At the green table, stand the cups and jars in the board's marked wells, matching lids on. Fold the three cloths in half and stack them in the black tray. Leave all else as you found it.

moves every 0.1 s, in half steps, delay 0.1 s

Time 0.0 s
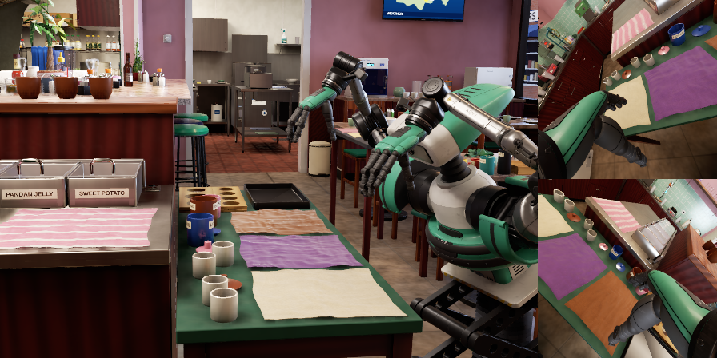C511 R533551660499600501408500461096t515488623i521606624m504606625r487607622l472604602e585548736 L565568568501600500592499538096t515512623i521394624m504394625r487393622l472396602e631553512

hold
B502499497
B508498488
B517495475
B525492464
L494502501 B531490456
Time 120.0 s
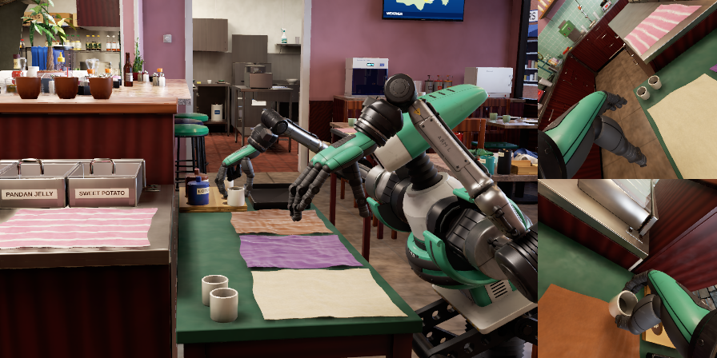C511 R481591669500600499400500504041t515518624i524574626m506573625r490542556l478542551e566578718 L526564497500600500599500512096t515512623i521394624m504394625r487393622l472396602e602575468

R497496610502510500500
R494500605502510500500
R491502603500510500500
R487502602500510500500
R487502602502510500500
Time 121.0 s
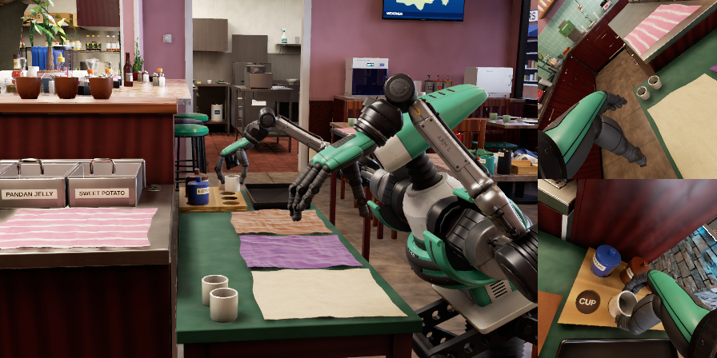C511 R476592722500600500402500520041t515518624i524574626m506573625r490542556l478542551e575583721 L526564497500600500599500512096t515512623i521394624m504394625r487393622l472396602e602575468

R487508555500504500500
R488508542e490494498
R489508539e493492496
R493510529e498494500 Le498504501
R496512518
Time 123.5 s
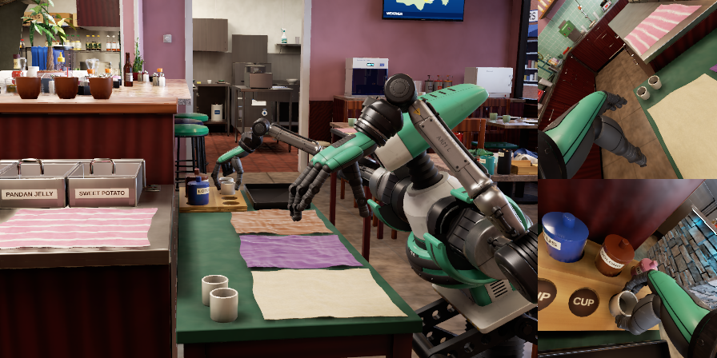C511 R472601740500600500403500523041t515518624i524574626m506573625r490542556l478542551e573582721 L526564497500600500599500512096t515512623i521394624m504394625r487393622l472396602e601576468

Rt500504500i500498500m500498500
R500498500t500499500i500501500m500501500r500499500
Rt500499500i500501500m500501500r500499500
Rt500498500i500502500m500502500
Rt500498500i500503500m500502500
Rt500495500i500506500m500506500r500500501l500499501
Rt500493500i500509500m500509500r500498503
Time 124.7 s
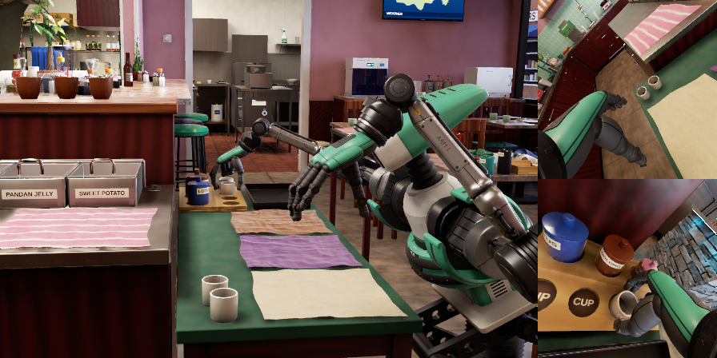C511 R472601740500600500403500523060t515509625i524585626m506585626r490541562l478540555e573582721 L526564497500600500599500512096t515512623i521394624m504394625r487393622l472396602e601576468

Rr500500502l500500502
Rr500500502l500500501
Rr500500502
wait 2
R502486500t500499500m500501500
R502474500
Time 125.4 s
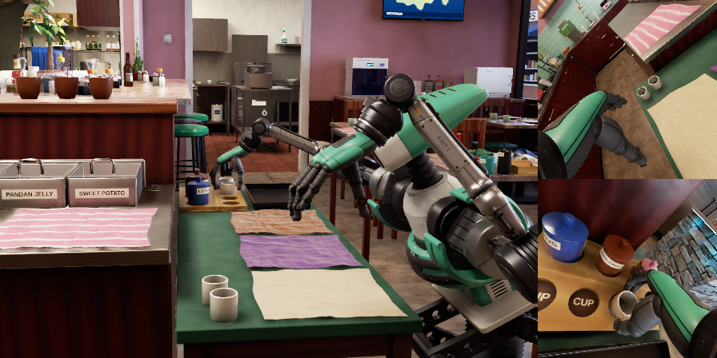C511 R472601740500600500403500523061t515509625i524585626m506585626r490540566l478539559e573582721 L526564497500600500599500512096t515512623i521394624m504394625r487393622l472396602e601576468

R502466499
R502466499
R502466500
R503466497
R513462478
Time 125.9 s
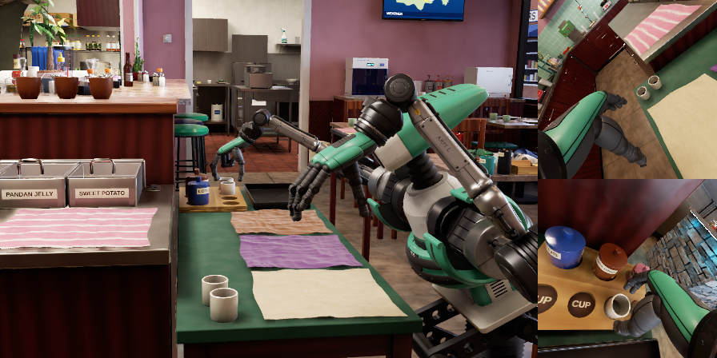C511 R472593740500600500403500523062t515508625i524585626m506585626r490540566l478539559e571581720 L526564497500600500599500512096t515512623i521394624m504394625r487393622l472396602e601576468

R522460460
R518470465
hold
R502500499
hold
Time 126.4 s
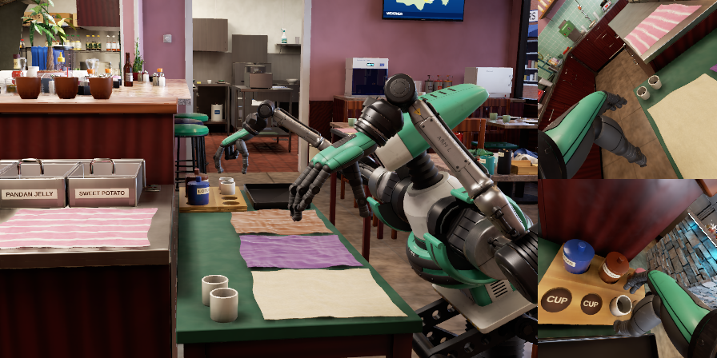C511 R475586734500600500403500523062t515508625i524585626m506585626r490540566l478539559e572580720 L526564497500600500599500512096t515512623i521394624m504394625r487393622l472396602e601576468

hold
B500504500
B500515500
B500531500
B500547500
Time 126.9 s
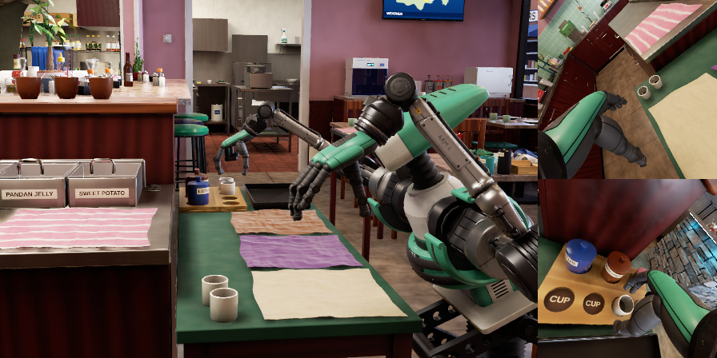C511 R476587732500600499403501523062t515508625i524585626m506585626r490540566l478539559e572580718 L526564495500600500599500512096t515512623i521394624m504394625r487393622l472396602e601576466

B500556500
B500559499
B500554499
B500545499
B500530500
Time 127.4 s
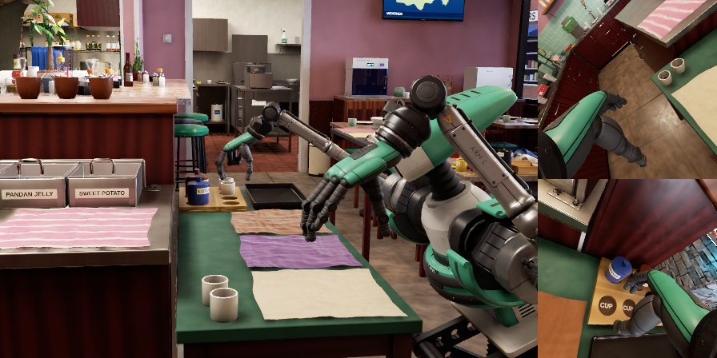C511 R479586703500600500403500523062t515508625i524585626m506585626r490540566l478539559e575580692 L530564466500600501599500512096t515512623i521394624m504394625r487393622l472396602e604576440

B500514500
hold
hold
hold
hold
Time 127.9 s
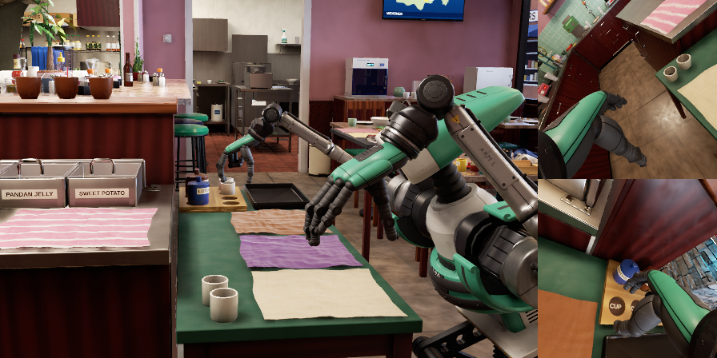C511 R480587699500600500403500524062t515508625i524585626m506585626r490540566l478539559e576580685 L530564462500600500599500511096t515512623i521394624m504394625r487393622l472396602e605576433

hold
hold
hold
hold
hold
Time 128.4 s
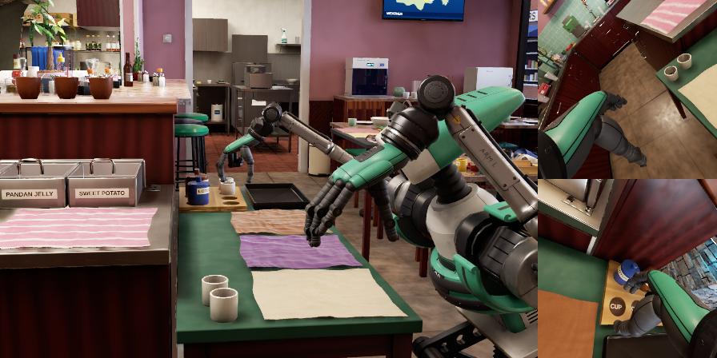C511 R480587699500600500403500523062t515508625i524585626m506585626r490540566l478539559e576580684 L530564461500600500599500512096t515512623i521394624m504394625r487393622l472396602e605576432

R503500453500496500500
R503500408500492500500
R503500382500490500500
R505498382500490500500
R504500384498490500500
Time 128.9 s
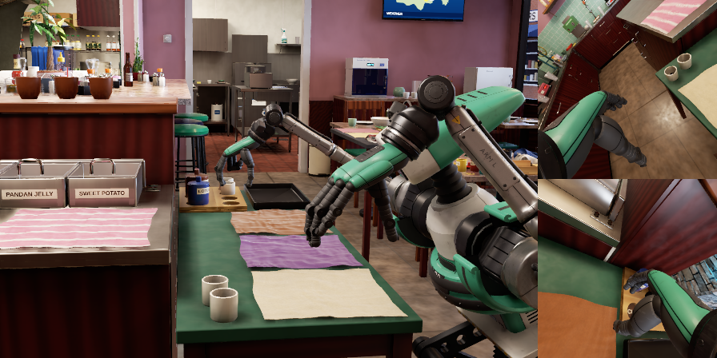C511 R480587681500600500402500518062t515508625i524585626m506586626r490540566l478539559e577581685 L530564461500600500599500512096t515512623i521394624m504394625r487393622l472396602e605576432

R504502384498490500500
R502500384498490500500
R503500382500488500500
R502500384498488500500e468486487
R504500384499490498500e465484484
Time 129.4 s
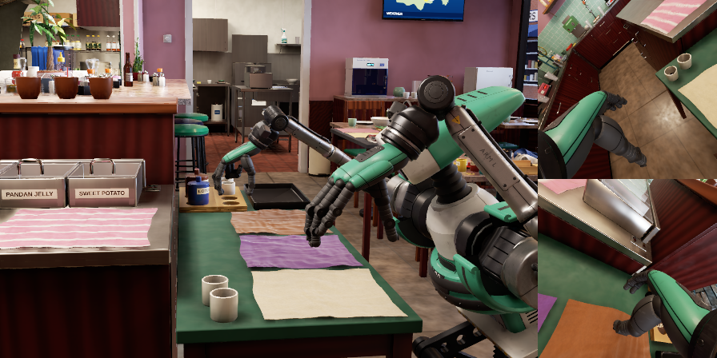C511 R481587651500600501400500509062t515508625i524585626m506585626r490540566l478539559e573580684 L530564461500600500599500512096t515512623i521394624m504394625r487393622l472396602e605576432

R504500384498490500500e459480482
R505504382500490500500e454482479
R502502384500490500500e451482474
R502500384500490500500e446480469
R502498384498490500500e443480462
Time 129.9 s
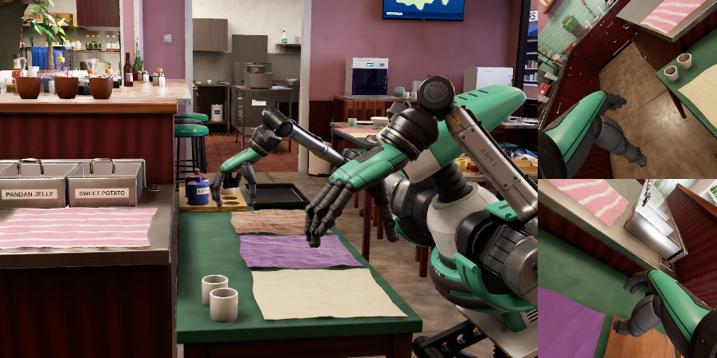C511 R482588622500600501400500501062t515508625i524585626m506585626r490540566l478539559e563576678 L530564461500600500599500512096t515512623i521394624m504394625r487393622l472396602e606575432

R504498384498490500500e442478456
R504500384498490500500e445476452
R504500384500488500500e445476446
R504500384500488500500e446478440
R502502385500490500500e447480436
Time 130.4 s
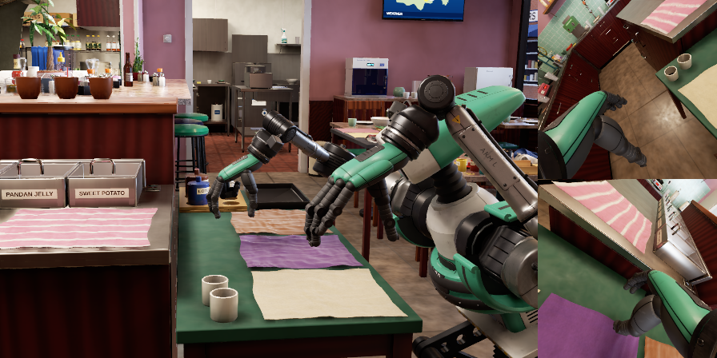C511 R483587593500600501400500492062t515508625i524585626m506586626r490540566l478539559e548570666 L530564461500600500599500512096t515512623i521394624m504394625r487393622l472396602e605575432

R497502387498490500500e451478429
R495502390498490500500
R493502390498490501500
R491502389500490502500
R491502389500490502500
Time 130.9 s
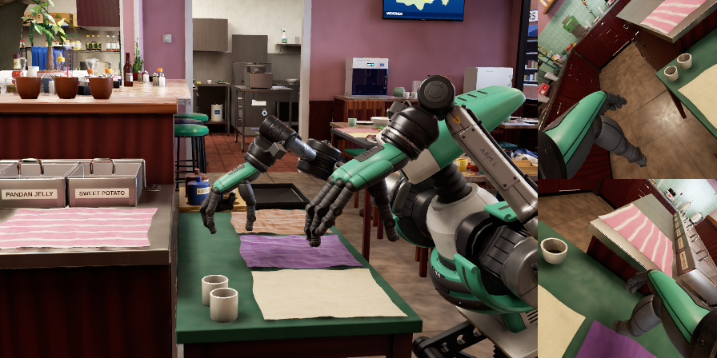C511 R482588564500600500401500483062t515508625i524585626m506586626r490540566l478539559e536565648 L530564461500600500599500512096t515512623i521394624m504394625r487393622l472396602e605575432

R490502391500490500500e473486412
R492504391498490500500e479488411
R492502391498490501500e484490408
R493502390498490501500
R491502395500492502500
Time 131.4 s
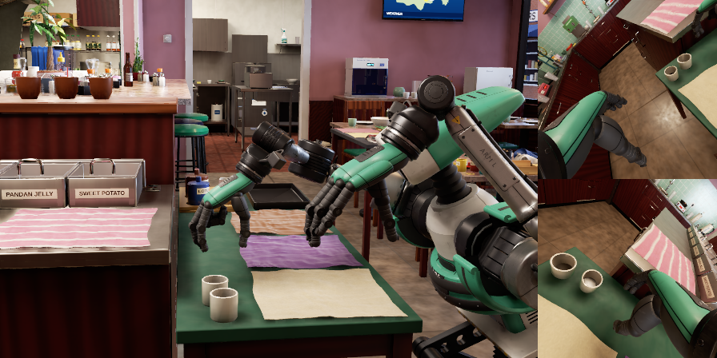C511 R479589536501600500403501474062t515508625i524585626m506586626r490540566l478539559e529562625 L530564461500600500599500512096t515512623i521394624m504394625r487393622l472396602e605576432

R492504420500494502500
R492504447
R492504463
R493502468
R495502478
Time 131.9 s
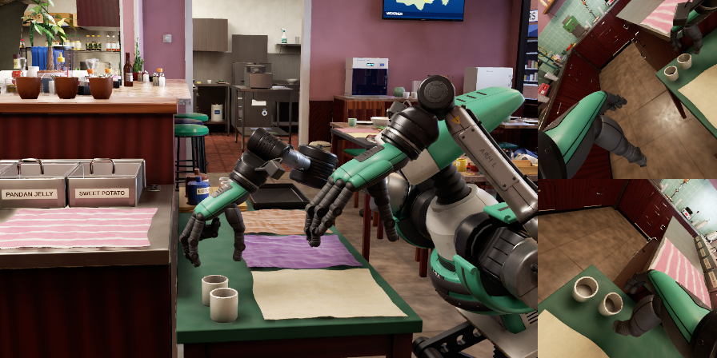C511 R477590519500600500404500471062t515508625i524585626m506586626r490540566l478539559e529563606 L530564461500600500599500512096t515512623i521394624m504394625r487393622l472396602e605576432

hold
hold
hold
hold
R502508500
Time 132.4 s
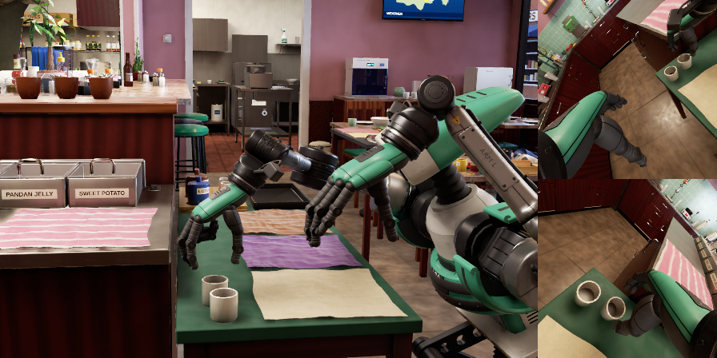C511 R477591517500600500404500471062t515508625i524585626m506586626r490540566l478539559e529563603 L530564461500600500599500512096t515512623i521394624m504394625r487393622l472396602e605576432

R502520500
R500526502e496508507
R500526500e499502506
R500528500e497508505
R502532500e495514505
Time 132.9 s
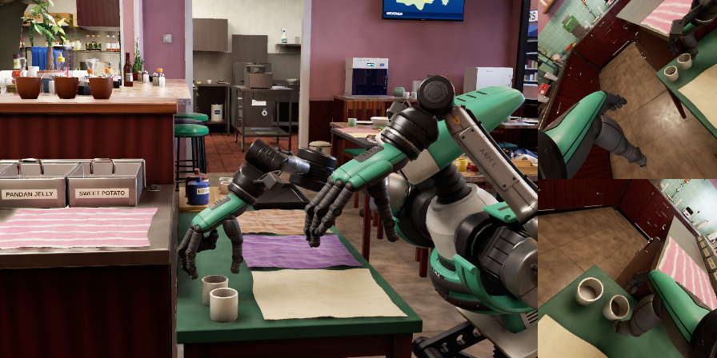C511 R477596517500600500404500471062t515508625i524585626m506586626r490540566l478539559e528564604 L530564461500600500599500512096t515512623i521394624m504394625r487393622l472396602e605576432

R500536502e494514507
R500530502e495512505
R502520500
hold
hold
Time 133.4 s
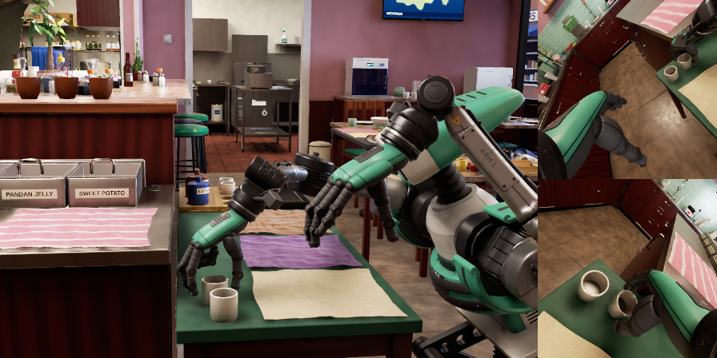C511 R477603517500600500404500471062t515508625i524585626m506586626r490540566l478539559e527568606 L530564461500600500599500512096t515512623i521394624m504394625r487393622l472396602e605576432

hold
R500500500
hold
Rt500502500i500499500m500497500
Rt500505500i500497500m500495500
Ri500496500m500495500
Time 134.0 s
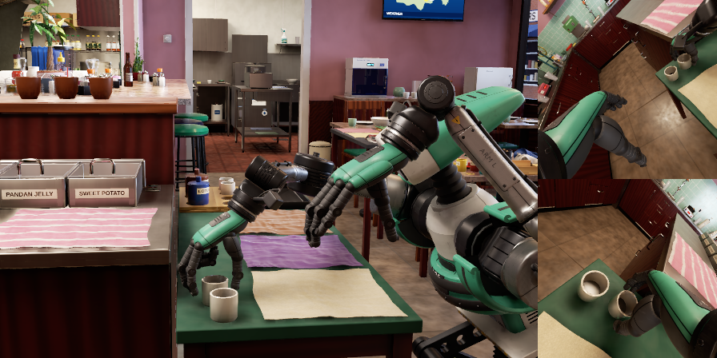C511 R477603517500600500404500471061t515508625i524585626m506585626r490540566l478539559e527568606 L530564461500600500599500512096t515512623i521394624m504394625r487393622l472396602e605576432

Rt500504500m500495500
Rt500504500i500496500m500494500
Rt500504500i500495500m500494500
Rt500504500i500495500m500494500
Rt500504500i500494500m500494500
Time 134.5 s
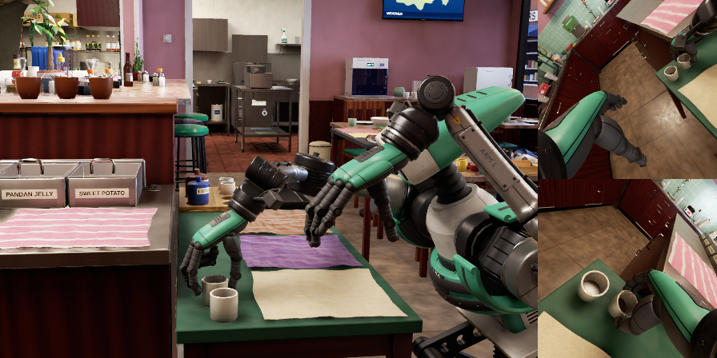C511 R477603517500600500404500471047t515515625i524579626m506576626r490540566l478539559e527568606 L530564461500600500599500512096t515512623i521394624m504394625r487393622l472396602e605576432

Rt500504500i500493500m500494500
Rt500499500i500493500m500500499
Rt500503499i499498499m500498499
Rt501510499i499497499m500496499r500500499l501500499
Rt501516497i499495498m500493498r500500497l501500497
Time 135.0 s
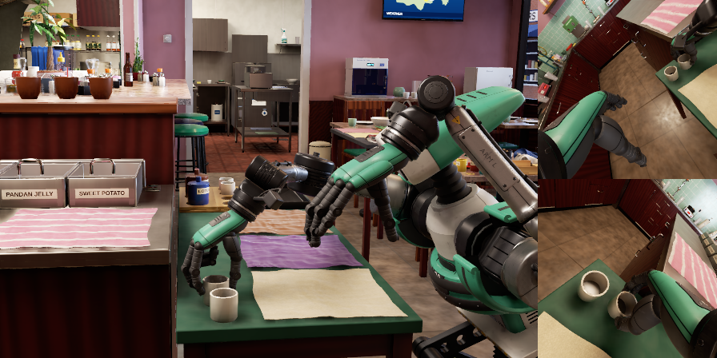C511 R477603517500600500404500471043t515514625i524572626m506573625r490540566l478539559e527568606 L530564461500600500599500512096t515512623i521394624m504394625r487393622l472396602e605576432

Rt501516498i499493499m500493498
Rm500492498r500500497
Rr500500497l501501497
hold
Rr500500497
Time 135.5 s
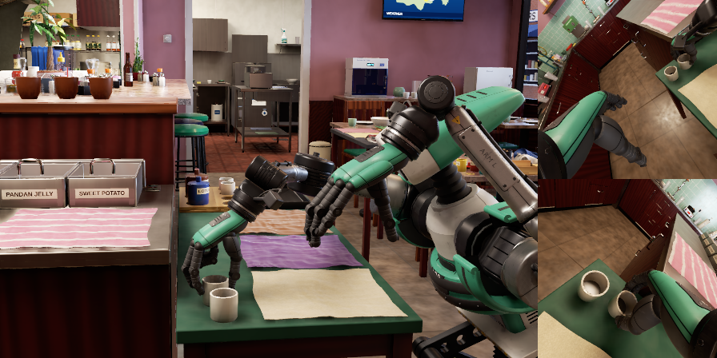C511 R477603517500600500404500471040t515517624i524573626m506572625r490540562l479539556e527568606 L530564461500600500599500512096t515512623i521394624m504394625r487393622l472396602e605576432

Rr500500497l500500498
hold
R501492502
R503478505r499501498l500501499
R505466505
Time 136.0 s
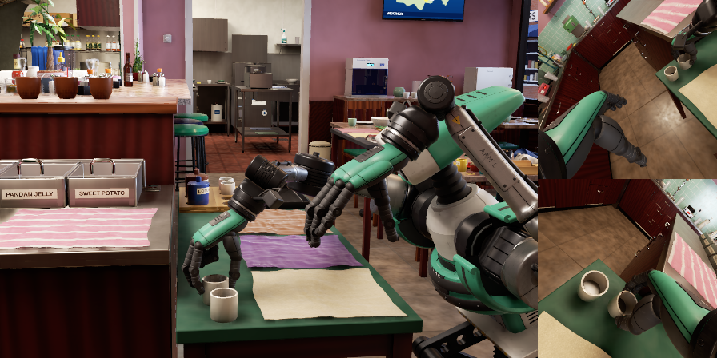C511 R477602517500600500404500471040t515517624i524573626m506572626r491540558l479540553e527568606 L530564461500600500599500512096t515512623i521394624m504394625r487393622l472396602e605576432

R505462505
R507468522500502500500r500501499l500501499
R515478553500504500500
R519486578500506500500e500490578
R523488587500508498500r500502499e505488583
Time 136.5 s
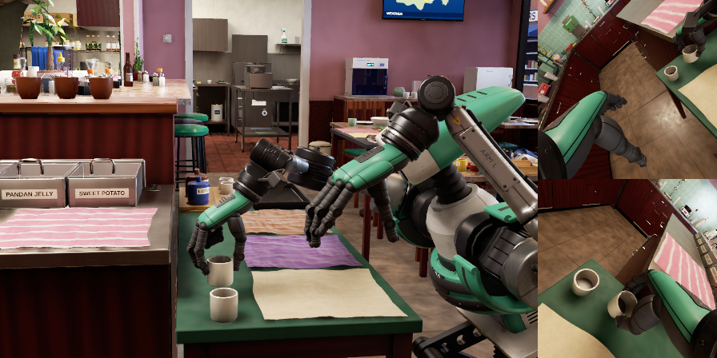C511 R479595524499600500404499473040t515517624i524573626m506572626r490542557l478541551e528565610 L530564461500600500599500512096t515512623i521394624m504394625r487393622l472396602e605576432

R523488587500508498500
R523490587500508498500
R521488587500508500500
R523486587502508500500
R518490592502508499500e525500578
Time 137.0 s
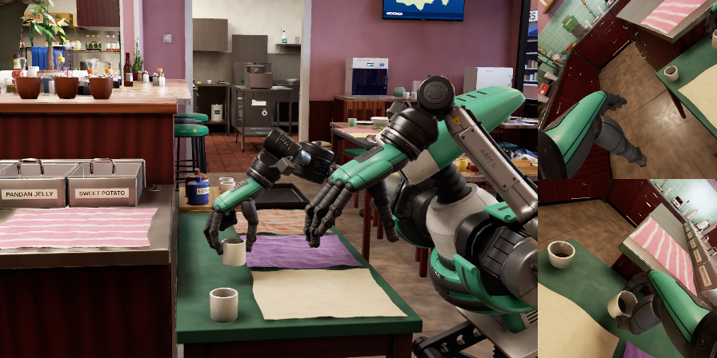C511 R485592546499600499402499480040t515517624i524573626m506572626r490543556l478542551e530564632 L530564461500600500599500512096t515512623i521394624m504394625r487393622l472396602e605576432

R508494600500506498500
R500498607500506498500
R498498608500506500500
R498498608502508500500e544514576
R496496608502508499500e549514573
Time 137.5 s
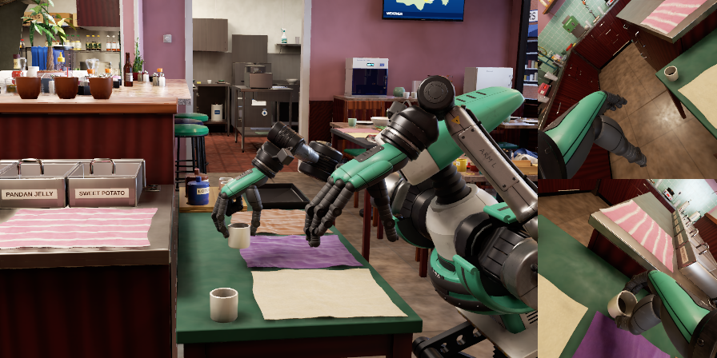C511 R486591572499600499401499485040t515517624i524573626m506572626r490543556l478542551e538567652 L530564461500600500599500512096t515512623i521394624m504394625r487393622l472396602e605576432

R496496608502508499500e552514567
R496498608500506500500
R498498608500508500500
R498498608500508500500
R498498608502508500500
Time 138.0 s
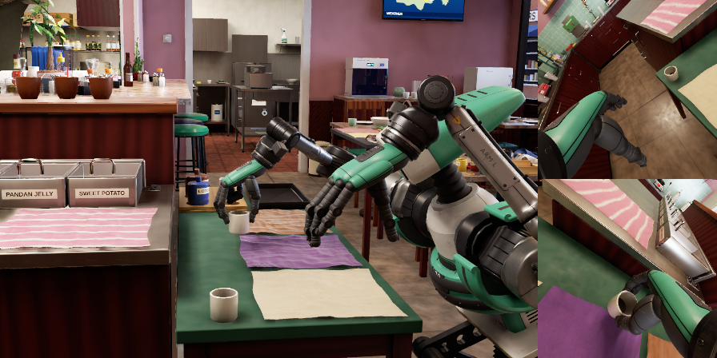C511 R485591600500600499400500492040t515517624i524573626m506572626r490543556l478542551e551572669 L530564461500600500599500512096t515512623i521394624m504394625r487393622l472396602e605575432

R496496608502506500500
R498496608502506500500
R496498608500508500500
R496498608500508500500
R496498608500508500500
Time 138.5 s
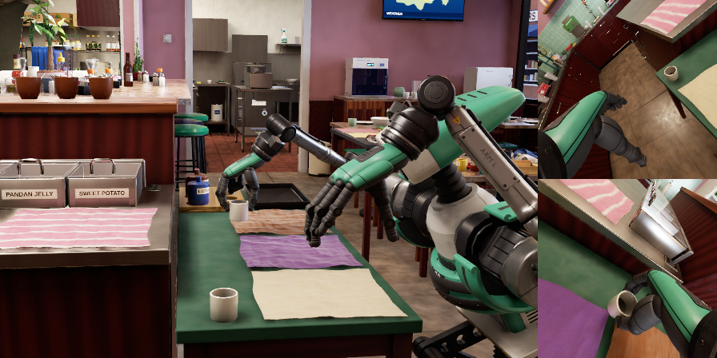C511 R484591627500600499400500498040t515517624i524573626m506572626r490543556l478542551e565578680 L530564461500600500599500512096t515512623i521394624m504394625r487393622l472396602e605575432

R498496608502508500500
R498496608502508500500
R498498606500508500500
R498498608500506500500
R498498608500506500500
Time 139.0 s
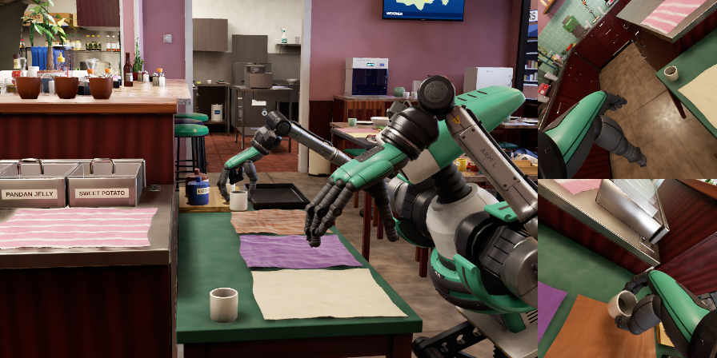C511 R483590654500600499400500505040t515517624i524573626m506572626r490543556l478542551e576581684 L530564461500600500599500512096t515512623i521394624m504394625r487393622l472396602e605575432

R496496608502508500500
R494498605502508500500t500515498i500493499m500492497
R491502601502510500500
R490504598502510500500
R486504595502510500500
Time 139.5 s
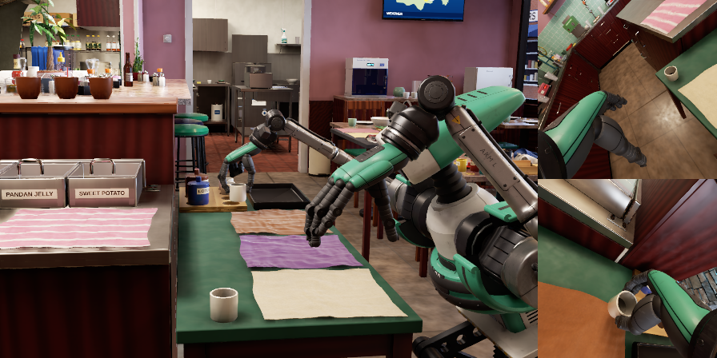C511 R481590679500600500401500510040t515517625i524573626m506571625r490543556l478542551e580582686 L530564461500600500599500512096t515512623i521394624m504394625r487393622l472396602e605575432

R486502595500510500500
R486504595500510500500
R486504595501510502500e479490493
R488504596501510502500e476484490 Le504496501
R489504584502508500500e471484491
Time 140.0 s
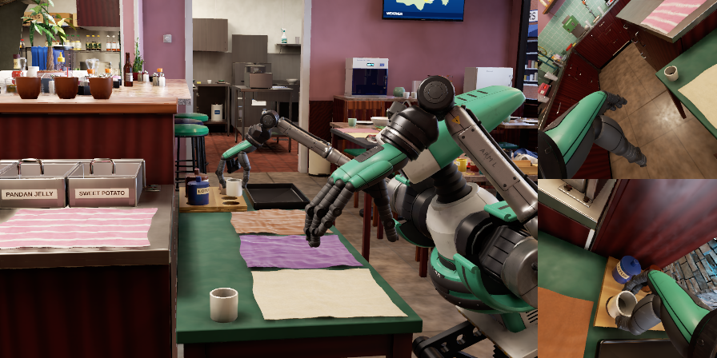C511 R477592705500600499402500520040t514517625i524573626m506571625r490543556l478542551e575581684 L530564461500600500599500512096t515512623i521394624m504394625r487393622l472396602e606575432

R490506563502506500500e472488489
R487508546e474492490
R487506540e474490490
R490510535e476492490
R494512525e483496494
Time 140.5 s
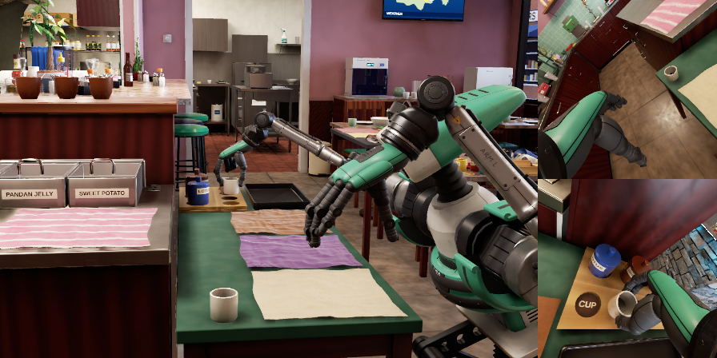C511 R475594720500600500403500523040t514517625i524573626m506571625r490543556l478542551e568578681 L530564461500600500599500512096t515512623i521394624m504394625r487393622l472396602e606575432

R496510516e492500498
Re496500499
R500498500
Rt502515497
hold
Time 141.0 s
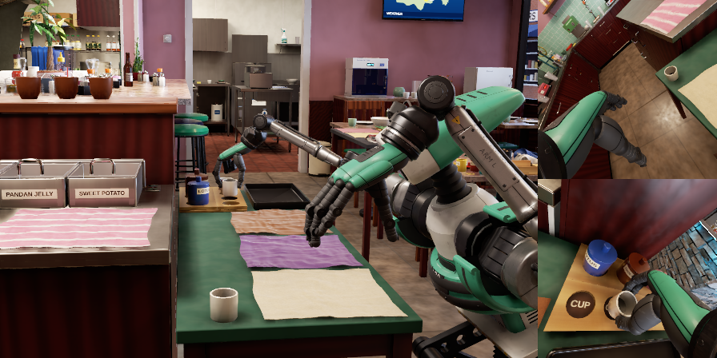C511 R474596723500600500403500523040t514517625i524573626m506571625r490543556l478542551e565577680 L530564461500600500599500512096t515512623i521394624m504394625r487393622l472396602e605576432

hold
R500502500
R499506498
R499510498
R500510498
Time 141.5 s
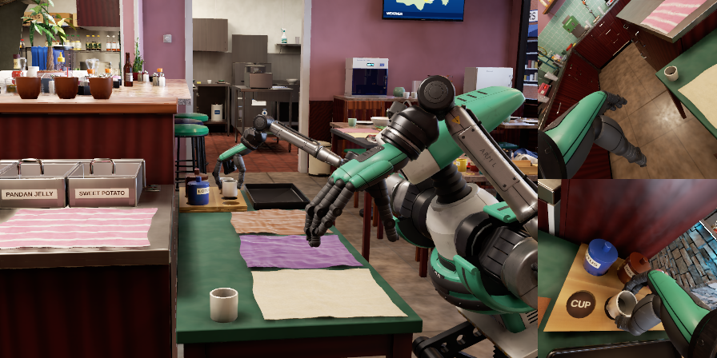C511 R474596722500600500403500523040t515517624i524573626m506571625r490543556l478542551e566578680 L530564461500600500599500512096t515512623i521394624m504394625r487393622l472396602e605576432

R500508500
R500508500
R500510500
R502512500
R502510500
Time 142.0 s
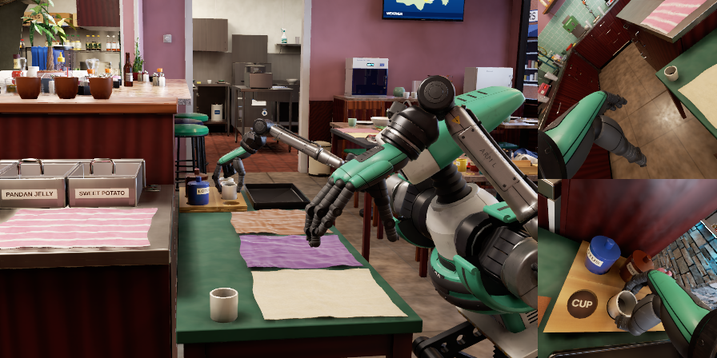C511 R473599722500600500403500523040t515517624i524573626m506571625r490543556l478542551e567579681 L530564461500600500599500512096t515512623i521394624m504394625r487393622l472396602e605576432

R500508500
R500504500
R500502500
hold
hold
hold
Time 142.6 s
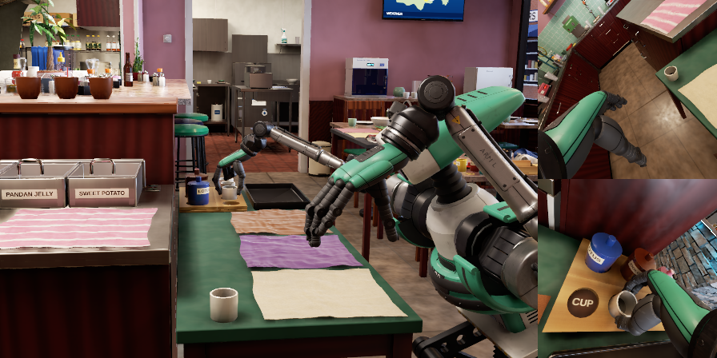C511 R473601722500600500403500523040t515517624i524573626m506571625r490543556l478542551e567580681 L530564461500600500599500512096t515512623i521394624m504394625r487393622l472396602e605576432

Rt501511499i499495499m500494498
Rt500504500i500498500m500498500
Rt500499500i500501500m500501500
Rt500499500i500502500
Rt500498500i500502500m500502500
Rt500498500i500503500m500502500
Rt500495500i500507500m500508500r500499501l500499501
Rt500493500i500510500m500511500r500499502l501498503
Rt500496500r500498506l501498505
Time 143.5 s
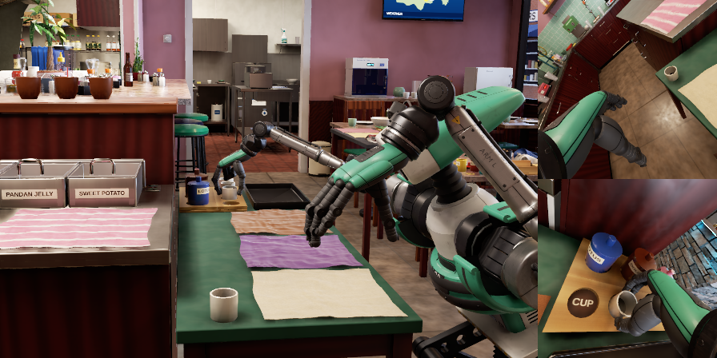C511 R473601722500600500403500523048t515513624i525577626m506576625r490543556l478541551e567580681 L530564461500600500599500512096t515512623i521394624m504394625r487393622l472396602e605576432

Ri499504500r500499504l500499504
Rr500497504
Rr500499505l500500502
hold
hold
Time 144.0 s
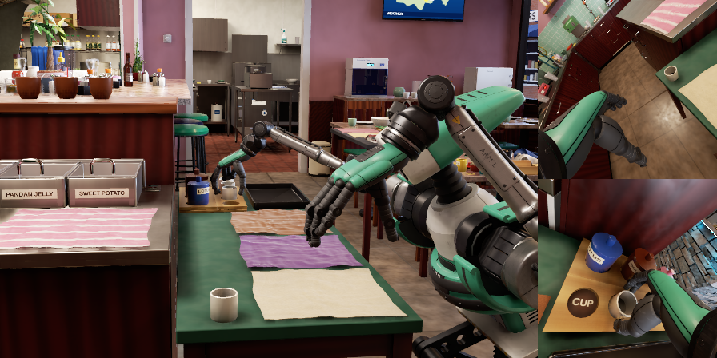C511 R473601722500600500403500523061t515509624i524585626m506585625r490540563l478539556e567580681 L530564461500600500599500512096t515512623i521394624m504394625r487393622l472396602e605576432

Rl500500502
hold
hold
R502486500t500499500i500501500m500501500l501500501
R502472499
R502464499
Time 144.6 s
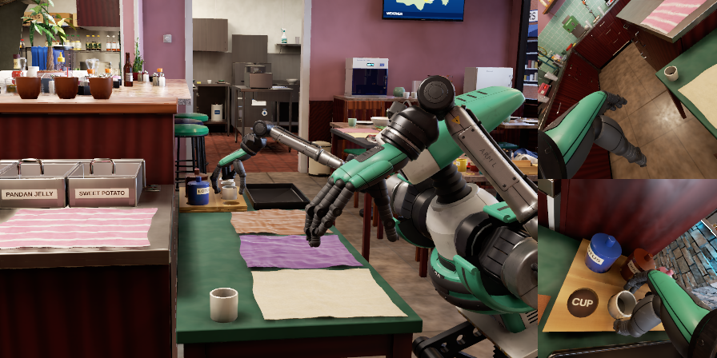C511 R474600722500600500403500523061t515509624i524585626m507585625r490540566l479539559e567579681 L530564461500600500599500512096t515512623i521394624m504394625r487393622l472396602e605576432

R502466500
R502468500
R501468494
R508474467
R513482433
